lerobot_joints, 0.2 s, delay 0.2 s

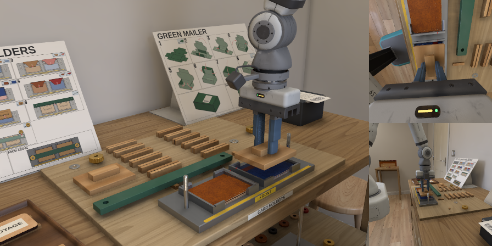R joints -2 20 139 0 21 -76, 398 10 904, 0 0 -100, 98 -21 0, 23. Torso joints 524. Base. Camera 101 644 1191, 59 -74 -33, -79 -62 -2
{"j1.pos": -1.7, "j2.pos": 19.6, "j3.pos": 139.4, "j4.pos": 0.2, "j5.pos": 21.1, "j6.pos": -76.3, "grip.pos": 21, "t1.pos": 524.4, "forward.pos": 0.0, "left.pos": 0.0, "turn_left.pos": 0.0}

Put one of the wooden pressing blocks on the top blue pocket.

{"j1.pos": -1.7, "j2.pos": 20.0, "j3.pos": 139.4, "j4.pos": 0.3, "j5.pos": 20.7, "j6.pos": -76.4, "grip.pos": 12, "t1.pos": 524.4, "forward.pos": 0.0, "left.pos": 0.0, "turn_left.pos": 0.0}
